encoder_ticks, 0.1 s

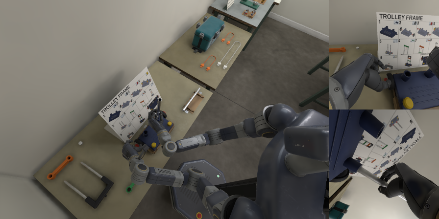R joints -27 32 -28 70 -71 -86 -7, 566 -62 190, 36 -93 -7, 93 37 -2, 17, tips 15 31 125, 23 63 125, 6 63 126, -10 43 56, -22 42 51. L joints -31 31 57 95 17 -82 -2, 562 151 130, 11 -63 -77, -98 -18 0, 24, tips 15 -20 124, 15 -74 125, 6 -44 74, -10 -40 66, -22 -39 60. Torso joints 522. Base. Camera 345 329 1016, 21 -45 -87, -81 -57 10
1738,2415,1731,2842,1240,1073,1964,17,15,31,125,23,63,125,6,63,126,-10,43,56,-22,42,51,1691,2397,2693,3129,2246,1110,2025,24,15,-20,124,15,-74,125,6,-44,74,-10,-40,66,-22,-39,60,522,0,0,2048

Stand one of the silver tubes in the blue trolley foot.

1740,2415,1731,2841,1241,1074,1964,2,15,34,124,23,62,125,6,61,125,-11,43,56,-22,42,51,1691,2398,2693,3128,2245,1110,2025,23,15,-20,124,15,-74,125,6,-43,74,-10,-40,66,-21,-39,60,522,0,0,2048
